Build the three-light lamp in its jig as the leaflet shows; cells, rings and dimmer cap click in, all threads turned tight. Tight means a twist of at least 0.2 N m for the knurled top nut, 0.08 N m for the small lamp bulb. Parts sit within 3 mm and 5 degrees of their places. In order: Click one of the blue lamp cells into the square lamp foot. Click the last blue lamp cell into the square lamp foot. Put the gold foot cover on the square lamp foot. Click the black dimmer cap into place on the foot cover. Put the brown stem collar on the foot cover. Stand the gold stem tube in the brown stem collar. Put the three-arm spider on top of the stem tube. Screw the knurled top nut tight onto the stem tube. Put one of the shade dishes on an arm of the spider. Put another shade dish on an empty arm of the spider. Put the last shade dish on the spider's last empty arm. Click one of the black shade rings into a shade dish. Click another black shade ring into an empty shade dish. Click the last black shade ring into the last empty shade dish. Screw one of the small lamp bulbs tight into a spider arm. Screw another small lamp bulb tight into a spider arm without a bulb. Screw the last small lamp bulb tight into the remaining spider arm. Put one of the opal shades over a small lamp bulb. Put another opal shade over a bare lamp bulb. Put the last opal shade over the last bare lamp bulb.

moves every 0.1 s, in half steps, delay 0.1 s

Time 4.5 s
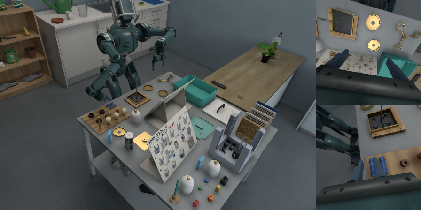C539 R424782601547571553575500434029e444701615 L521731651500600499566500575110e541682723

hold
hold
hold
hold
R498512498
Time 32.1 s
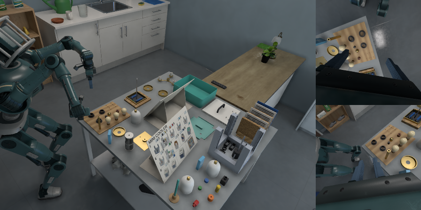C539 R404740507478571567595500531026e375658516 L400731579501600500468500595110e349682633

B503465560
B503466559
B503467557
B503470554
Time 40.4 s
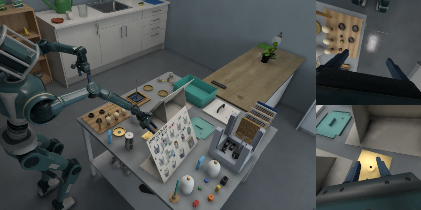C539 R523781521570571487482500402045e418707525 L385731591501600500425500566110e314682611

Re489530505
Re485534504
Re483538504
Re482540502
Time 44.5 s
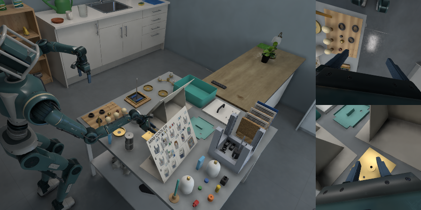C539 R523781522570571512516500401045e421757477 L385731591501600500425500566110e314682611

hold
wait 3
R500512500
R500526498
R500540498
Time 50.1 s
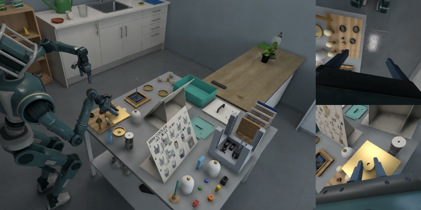C539 R456749523570571506508500400031e395770481 L388731589501600500431500572110e318682615

B501522462
B500524459
B500526456
R498498500 B500528453
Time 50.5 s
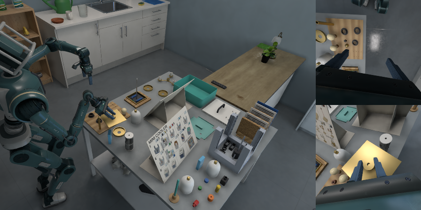C539 R452749513571571497496500400031e386770478 L392731587501600500440500580110e324682621

B500530450
B500531448
B501533445
B501534443
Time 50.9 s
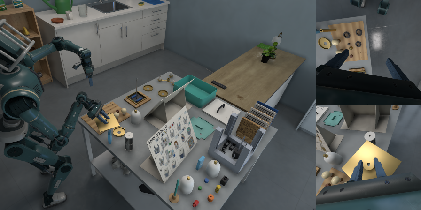C539 R443749501569571486480500402031e373770477 L395731584501600500453500588110e334682628

B501535441
B501536439
B501537437
B501538436
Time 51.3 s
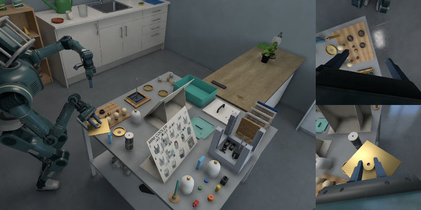C539 R431749489566571474462501407031e358770479 L400731579501600500471500596110e347682633

B501538436
B501539435
B501540434
B501539434
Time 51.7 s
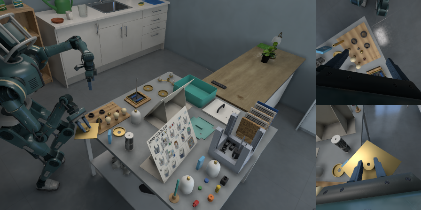C539 R416749479559571461444501417031e343770483 L403731573501600500490500600110e363682637

B501538434
B501538435
B500538436
B500538437
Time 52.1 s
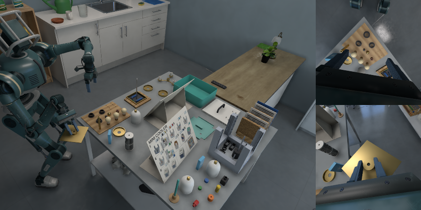C539 R399749472550571450429501430031e328770491 L405731567501600500511500599110e379682637

B501537438
B501536440
B501535442
B500533445
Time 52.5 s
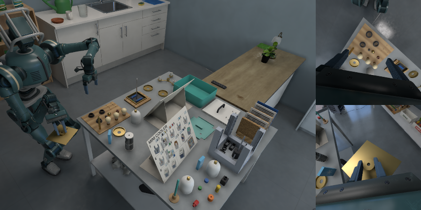C539 R382749469539571441417500445031e315770501 L406731561500600500530500596110e394682635

B500531447
B500530448
B501529451
B501527455
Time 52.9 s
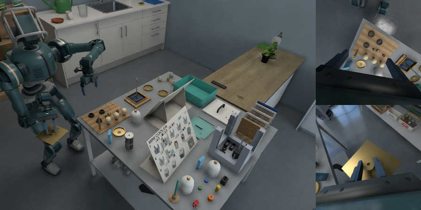C539 R366749469529571436409500459031e306770511 L406731555500600500545500589110e406682630

B500525459
B500523462
B500520465
B500518469
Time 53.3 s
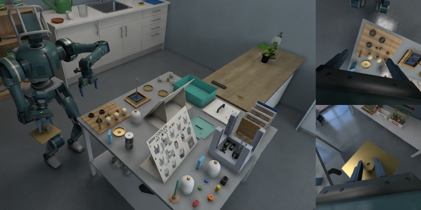C539 R355748470521571433404500471031e301770520 L405731551500600499556500583110e415682625

B499516473
B499514477
B500511481
B500508486
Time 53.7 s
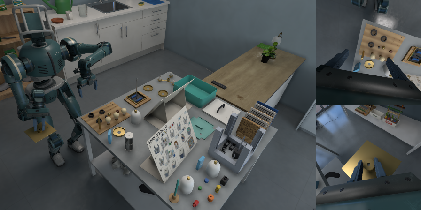C539 R348748472515571431402500478031e297770527 L404731549500600499562500578110e420682622

B500506490
B500503494
B500501498
B500502500
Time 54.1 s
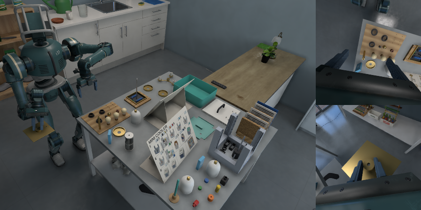C539 R346748472514571431402500481031e296770529 L404731548500600499564500577110e422682620

B500505501
B501508500
B501510500
B501513500
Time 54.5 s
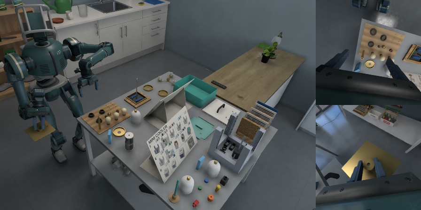C539 R348749474514571431402500481031e298770531 L406731549500600499564500577110e424682621

B501516500
B502518499
B502520499
B502522500
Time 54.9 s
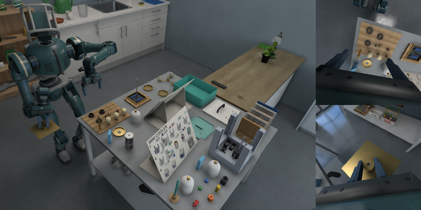C539 R353749479514571431402500481031e302770535 L411731554500600499564500577110e428682626

B502525500
B502527500
B503528500
B503530500
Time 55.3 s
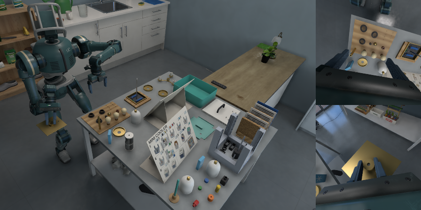C539 R361749487514571431402500481031e310770543 L419731562500600499564500577110e436682634

B503532500
B503534500
B503535499
B503536499
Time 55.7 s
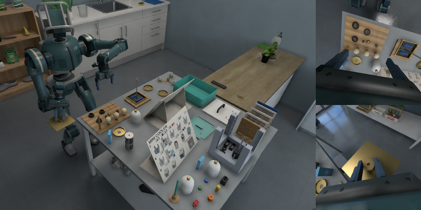C539 R371749497514571431402500481031e320770553 L429731573500600499564500577110e446682643

B503537500
B503538500
B503538500
B504539500
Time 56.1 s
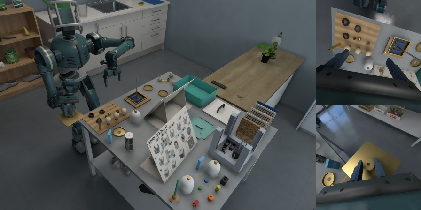C539 R383749509513571431402500481031e332770564 L441731584500600499564500577110e458682655

B504539499
B503539499
B503539500
B503538500
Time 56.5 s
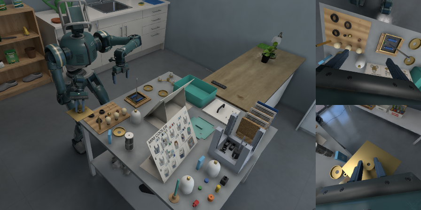C539 R395749521513571431402500482031e344770577 L453731596500600499564500577110e470682667

B504538500
B504537500
B503536500
B503535499
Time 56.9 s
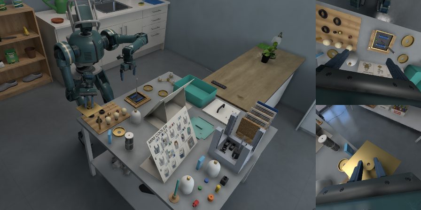C539 R406749532513571431402500481031e356770589 L464731607500600499564500577110e483682679

B503533499
B503532500
B502531500
B502530500
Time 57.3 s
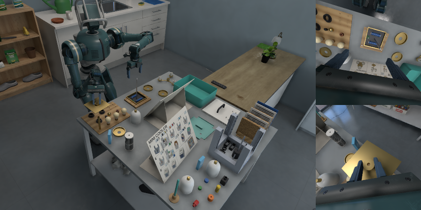C539 R417749543513571431402500482031e367770599 L476731618500600499564500576110e493682689

B503528500
B503525500
B502522499
B501520499
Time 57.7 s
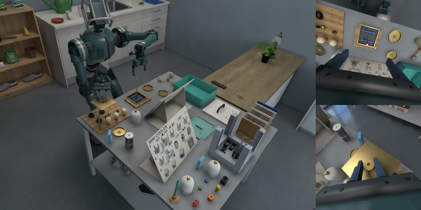C539 R425749551513571431402500482031e376770608 L484731626500600499564500576110e502682698

B501518500
B502516500
B502514500
B501511500
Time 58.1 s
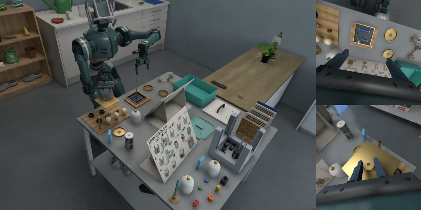C539 R431749557513571431402500482031e382770614 L490731632500600499565500576110e508682704

B500508500
B500505500
hold
hold
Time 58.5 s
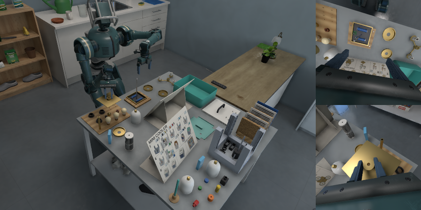C539 R434749559513571431402500482031e384770617 L492731634500600499565500576110e511682706

hold
hold
hold
R511494505508498487500 L503500512494486503460
R525490509517498474500 L507500525487468509460
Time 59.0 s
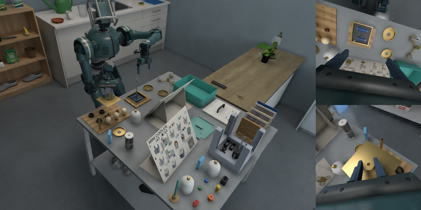C539 R434749559513571431402500482031e384770616 L492731634500600499565500576110e511682706

R537484512527502461500 L510500533482454516460
R541484515534506454500 L510500535479444522460
R539484515538508452500e567484530 L508500535481438526460
R534484516540512454500 L506498531483440528462
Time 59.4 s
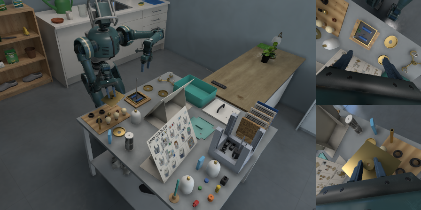C539 R441746562534576445406531486031e394768621 L494731641492599485535517592083e516685721

R530484516539514462500 L505498525485448528500
R525486513534514470500e537480508 L506498521487456527500
R521486513534514472500e471500458 L506498521489456529500
R520484516542518471500e436506430 L505498525490450535500
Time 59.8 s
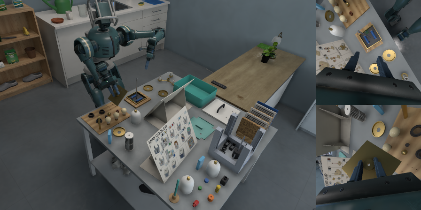C539 R447743564551577462418557505031e406764625 L495731646482594469495530595052e518690737

R518486520550520472500e454498446 L505498527491448539500
R519484524555522474500e476494465 L506496531491448543500
R519484524555522478500e485492472 L508496533490450547500
R515484524556524483500e487492474 L510496533494452550500
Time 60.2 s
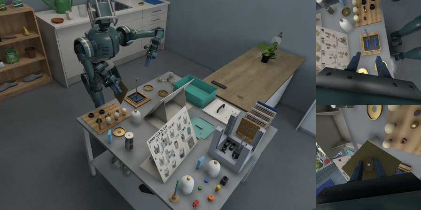C539 R452740569565574482437566542031e396764614 L497730653472582451447529580045e516696753

R513484524558526489500e487492476 L510496533496458548500
R511486523557526495500e487488474 L508496531497468540500
R511486525559526499500e487488474 L507496525496478530500
R509488525558528503500e487488472 L504498515498488518500
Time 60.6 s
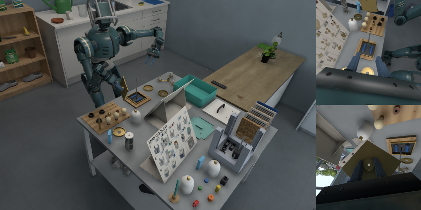C539 R456737575571571501455545577031e394762608 L499729660463568437418507556045e511700769

R507488523557528509500e487486472 L503500508501494508500
R507488523555528513500e489482471
R505486525554528517500e489480471 L500500502500500500500
R505490525554528522500e490478469
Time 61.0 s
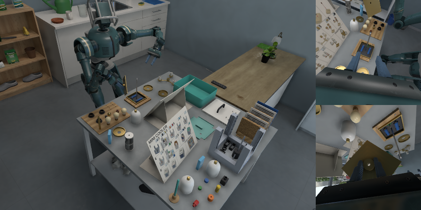C539 R458734580569570517473503596031e391758602 L499729662461565434414500551045e509700772

R505490525551528526500e492474469
R503490525549528530500e492474469
R503490523547528532500e490470467
R503492523544528535500e488466464
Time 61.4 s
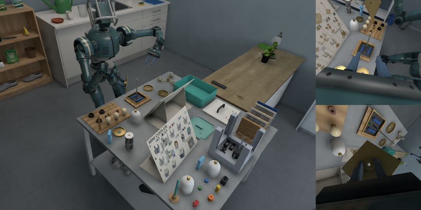C539 R459732586560573532497462592031e389753595 L499729663461565434414500551045e509700772

R501492524542528539500e486462462
R501492524537528543500e486458462
R501494524537528545500e490452465
R501494524535528546500e492450467
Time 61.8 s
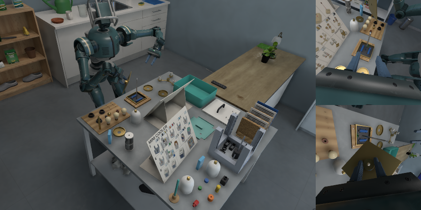C539 R459731591546577545531439573031e387744586 L499729663461565434414500551045e509701772

R499494524531526548500e496448469
R499496526526526549500e501448474
R499496526524526553500e505444476
R499498526522524555500e509442479
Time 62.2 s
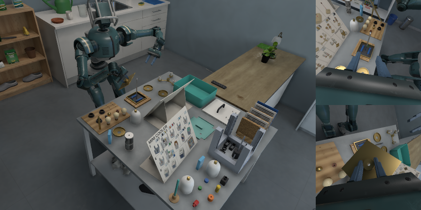C539 R459730596530578555562440551031e386733580 L499729663461565434414500551045e509700772

R499498526519524557500e512442483
R499500526515524556500e518444488 L500500500
R501500528512520556500e523448495
R502502536508518551500e528456499
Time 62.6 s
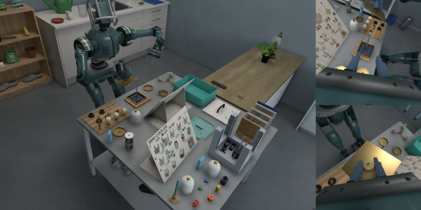C539 R459730603505576565593472525031e389720576 L499729663461565434414500551045e509700772

R505506543505514543500e524468503
R507514543503508523500e514482502
R508518535e506494501
R504514519
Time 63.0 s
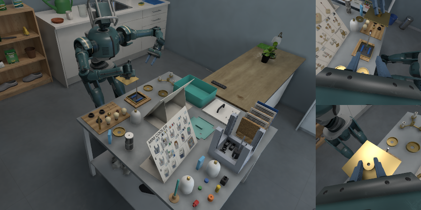C539 R460732612490571569599501514031e394713576 L499729663461565434414500551045e509700772

R501510506
R500506500
R500502498
hold
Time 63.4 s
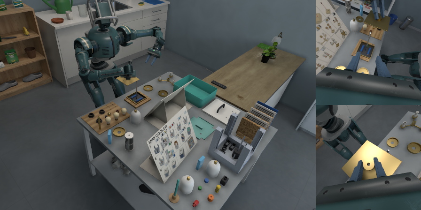C539 R461735614490571570599500514031e394713576 L499729663461565434414500551045e509701772

hold
hold
R513500512
R527502523
R538504533
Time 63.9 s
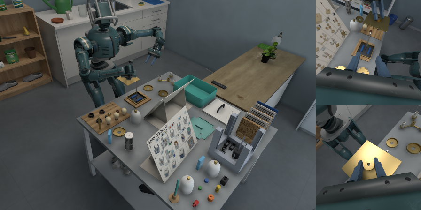C539 R463735616490571570599500514031e395713577 L499729663461565434414500551045e509701772

R546504538
R549504542498500500500
R548506540
R538508533
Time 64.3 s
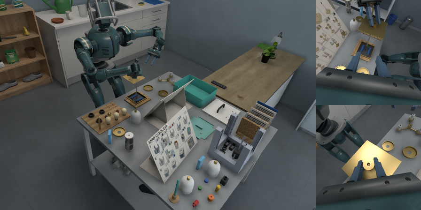C539 R473736624490572569599501514031e405713582 L499729663461565434414500551045e509701772

R526508521
R511508509
R502508502
hold
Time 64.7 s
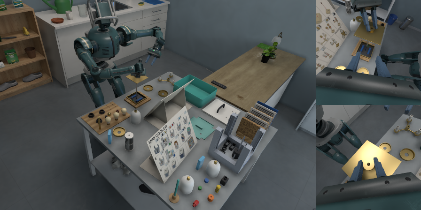C539 R478738628490572569599501514031e410714585 L499729663461565434414500551045e509701772

R500500500
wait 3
R500500500
R500502500
R500504500
R500506500
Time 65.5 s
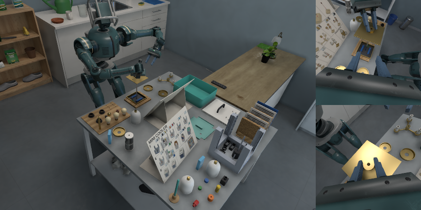C539 R478739628490572569599500514031e410714585 L499729663461565434414500551045e509701772

R500508500
R500510500
hold
hold
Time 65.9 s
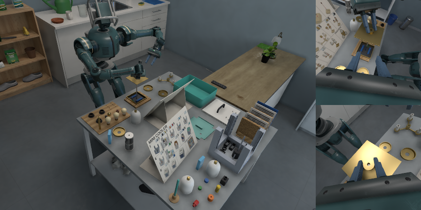C539 R478741628490572569599500514031e410715585 L499729663461565434414500551045e509701772

hold
R502500500497498506500
R502504500497498510500
R504506500499500508500
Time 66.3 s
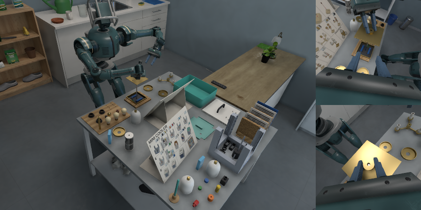C539 R478741628488572568599502515031e411715586 L499729663461565434414500551045e509701772

R504508500
R502510500
R502510500
R504506500
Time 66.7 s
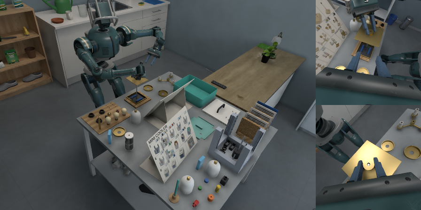C539 R478743628485572568599506515031e412715587 L499729663461565434414500551045e509701772

hold
hold
R500518500501502492500
R498536500501502488500
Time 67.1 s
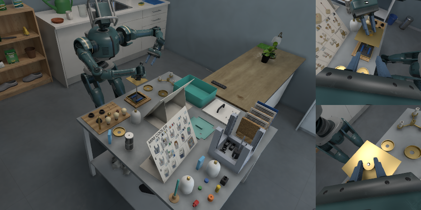C539 R478744628485572568599506515031e413716587 L499729663461565434414500551045e509701772

R498554500503500492500
R500566500e492526503
R500572500
R500572502
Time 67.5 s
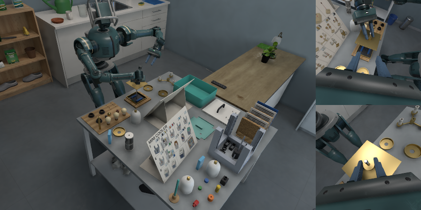C539 R478755628489572569599501515031e409721586 L499729663461565434414500551045e509701772

R500572502
R500574502
R500572502500500498500
R500568502
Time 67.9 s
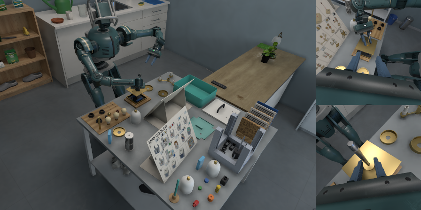C539 R478772628489572568599501515031e409729589 L499729663461565434414500551045e509701772

R500556502
R500538502
R500522502
R500512502
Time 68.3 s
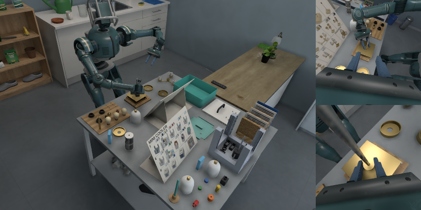C539 R478784628489572568599500515031e409734592 L499729663461565434414500551045e509701772

R500506502
hold
hold
hold
